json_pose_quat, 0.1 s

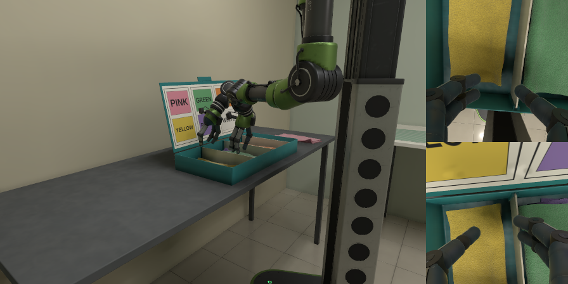R 453 -179 109, 29 -16 -94, -44 -90 1, 47, tips 0 -31 146, 12 30 147, -12 35 147. L 292 -97 109, 15 -6 -99, -44 -90 -2, 46, tips 0 33 146, 12 -30 147, -12 -30 147. Base. Camera 154 1012 399, 21 -95 -23, -98 -22 0
{"right": {"position": [0.453, -0.179, 0.109], "rotation": [0.044, 0.960, -0.222, 0.163], "gripper": 0.047, "thumb": [0.000, -0.031, 0.146], "index": [0.012, 0.030, 0.147], "middle": [-0.012, 0.035, 0.147]}, "left": {"position": [0.292, -0.097, 0.109], "rotation": [0.010, 0.971, -0.225, 0.080], "gripper": 0.046, "thumb": [0.000, 0.033, 0.146], "index": [0.012, -0.030, 0.147], "middle": [-0.012, -0.030, 0.147]}, "base": [0.000, 0.000, 0.000]}

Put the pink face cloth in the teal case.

{"right": {"position": [0.428, -0.205, 0.136], "rotation": [0.042, 0.963, -0.223, 0.149], "gripper": 0.044, "middle": [-0.012, 0.030, 0.146]}, "left": {"position": [0.270, -0.117, 0.136], "rotation": [0.006, 0.971, -0.225, 0.074], "gripper": 0.045, "thumb": [0.000, 0.032, 0.146]}}
